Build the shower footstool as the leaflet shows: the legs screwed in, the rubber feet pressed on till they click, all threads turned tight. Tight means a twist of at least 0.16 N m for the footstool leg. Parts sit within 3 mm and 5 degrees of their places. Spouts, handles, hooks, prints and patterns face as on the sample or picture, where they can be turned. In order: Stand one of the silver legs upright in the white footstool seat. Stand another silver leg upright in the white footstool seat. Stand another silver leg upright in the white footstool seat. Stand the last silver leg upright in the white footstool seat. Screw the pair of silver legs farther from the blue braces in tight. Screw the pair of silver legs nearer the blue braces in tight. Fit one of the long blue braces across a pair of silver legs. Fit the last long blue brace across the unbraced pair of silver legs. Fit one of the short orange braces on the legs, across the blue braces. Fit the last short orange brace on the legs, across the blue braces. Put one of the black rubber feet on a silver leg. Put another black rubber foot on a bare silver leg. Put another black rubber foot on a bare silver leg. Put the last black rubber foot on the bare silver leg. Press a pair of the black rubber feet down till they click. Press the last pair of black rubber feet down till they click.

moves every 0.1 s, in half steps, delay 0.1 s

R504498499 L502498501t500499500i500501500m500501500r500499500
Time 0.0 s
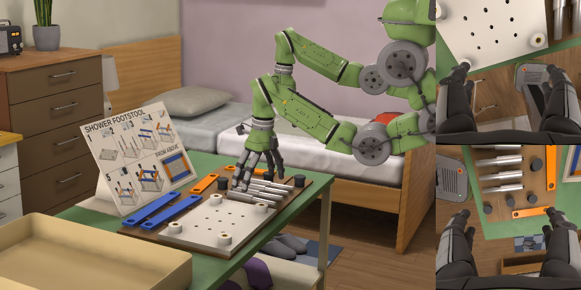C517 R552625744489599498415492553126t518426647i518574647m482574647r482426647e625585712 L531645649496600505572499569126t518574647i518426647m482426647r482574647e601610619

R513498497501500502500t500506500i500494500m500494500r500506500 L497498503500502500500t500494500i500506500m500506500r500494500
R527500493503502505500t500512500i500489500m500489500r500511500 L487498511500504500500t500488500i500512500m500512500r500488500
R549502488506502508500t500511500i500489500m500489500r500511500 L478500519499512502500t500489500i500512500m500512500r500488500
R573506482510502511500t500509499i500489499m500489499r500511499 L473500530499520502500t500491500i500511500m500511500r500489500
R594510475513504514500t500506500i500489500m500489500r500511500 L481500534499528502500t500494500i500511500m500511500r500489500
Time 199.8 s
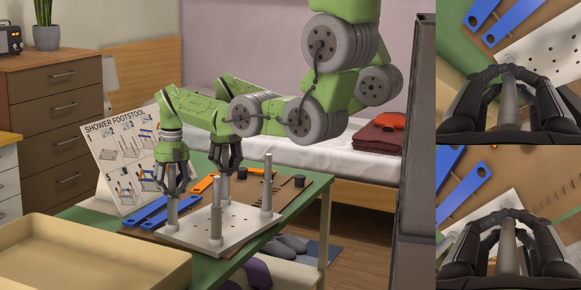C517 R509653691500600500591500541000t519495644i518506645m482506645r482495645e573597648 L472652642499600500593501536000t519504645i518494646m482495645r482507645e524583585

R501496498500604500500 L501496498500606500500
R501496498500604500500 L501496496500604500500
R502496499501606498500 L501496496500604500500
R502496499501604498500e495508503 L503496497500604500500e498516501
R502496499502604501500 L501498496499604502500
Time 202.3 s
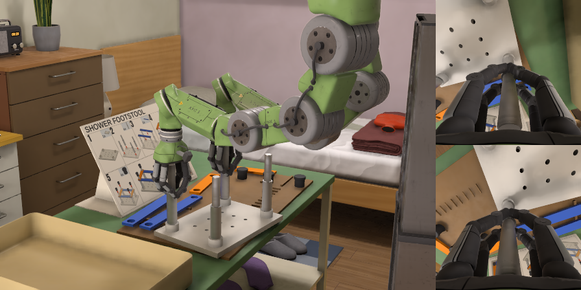C517 R509653691500600500421500438000t520497644i518506645m482506645r482496645e572609649 L472652642500600500418500443000t520503645i518494646m482496644r482506645e524592585

R503498497500546500500 L500498494500544500500
R502498499500550500500 L499498496500548500500
R502498499500540500500 L499500496499540502500
R502498499500524500500 L499500496499524502500
hold
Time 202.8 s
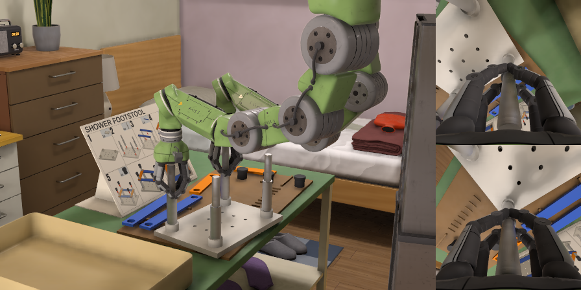C517 R509653691500600500406500466000t520496644i518506645m482506645r482496645e571610649 L472652642500600500404500472000t520503645i518494646m482496644r482505645e524592585

hold
R502500499501516498500 L500500494500514500500
R502500499501530498500 L500500494500528500500
R503500497500524500500 L499500496500522500500
hold
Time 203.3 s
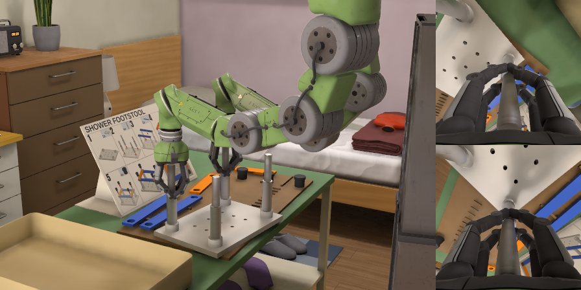C517 R509653691500600500402500481000t520496644i518506645m482506645r482497645e571611649 L472652642500600500401500488000t520503645i518494646m482496644r482505645e524593585

hold
R502500499500524500500 L500500494500522500500
R502500499500548500500e498502501 L502500494500546500500e500512500
R502500499500552500500 L499500496500550500500
R502500499502542499500 L499502496500540500500
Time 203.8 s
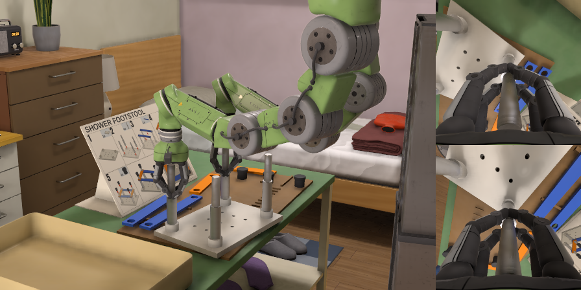C517 R509653691500600500400500504000t520495644i518504644m482507645r482498644e571611649 L472652642500600500401500511000t520503645i518494646m482496644r482506645e524594585

R502500499502526499500t499528481 L499502496499522502500
Rm500457467 L502500494499508502500
Rr500536469
R501498498502504501500 Lt498472480
hold
hold
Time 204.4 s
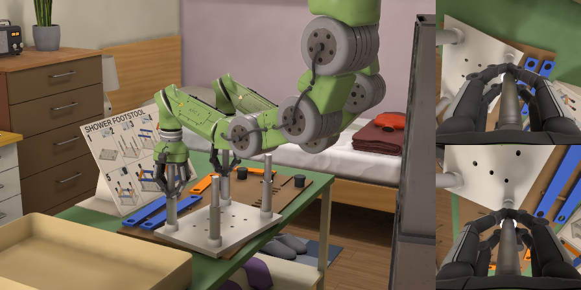C517 R509653690500600500402500518000t519494645i518502644m482509646r482500644e571612649 L472652642500600500403500525000t520503645i518494646m482496644r482506645e524595585

R501498498502480501500 L502502494500516500500
R502498499502462501500 L502502494500528500500
R502500499502472501500 L502502494500522500500
R501500498502490499500
hold
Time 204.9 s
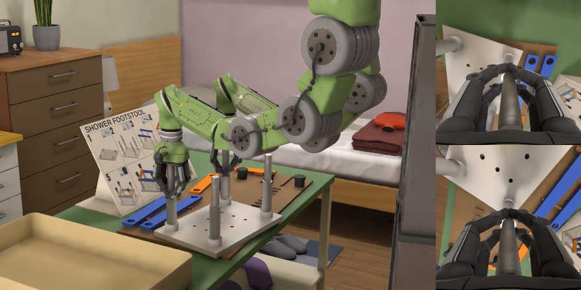C517 R509653690500600500400500500000t520495644i518504645m482507645r482498645e571611649 L472652642499600501408499538000t520503645i518494646m482496644r482506645e524595585

Rr500539468
R502500499 L502502494500504500500
L502502494500524500500
L502502494498544499500
L501502496498548499500
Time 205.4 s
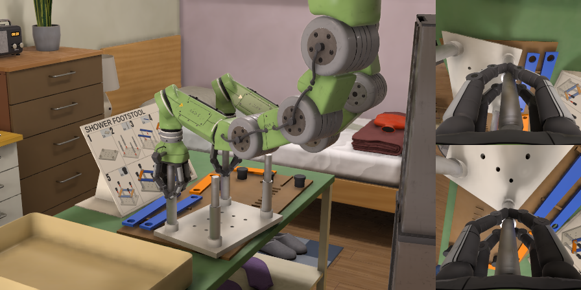C517 R509653690500600500400500499000t520495644i518504645m482507645r482497645e571611649 L472652642499600501413499549000t520502644i518493646m482497644r482506645e524595585

L501502496500540500500m500537470
L501502496500524500500i500543466
L499502496500510500500
hold
hold
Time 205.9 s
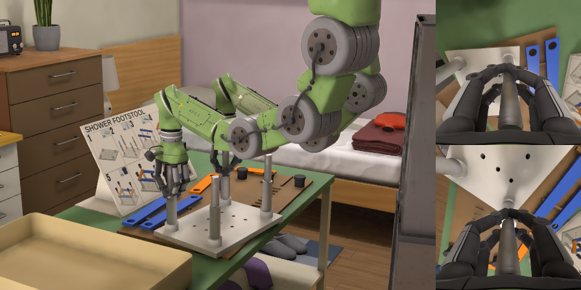C517 R509653690500600500400500499000t520495644i518504645m482507645r482497645e571611649 L472653642500600501427499569000t520501644i518493646m482498644r482507645e524596585

L502502494500524500500
L502502494500546500500
L501502496498550499500
L499502496498542499500r500458468
L501502496500526500500
